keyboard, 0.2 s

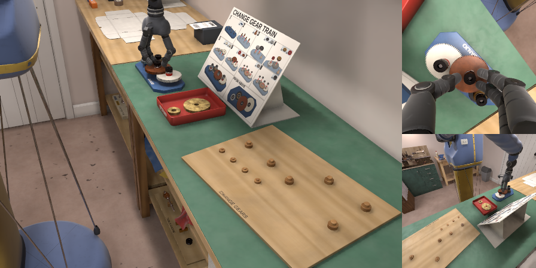R -162 631 1505, -1 100 1, -90 -1 43, 32, tips 0 -28 177, 15 26 178, -15 26 178. Base. Camera 1571, 0 54 84, 100 -1 0

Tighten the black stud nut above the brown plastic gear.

> w1 q20
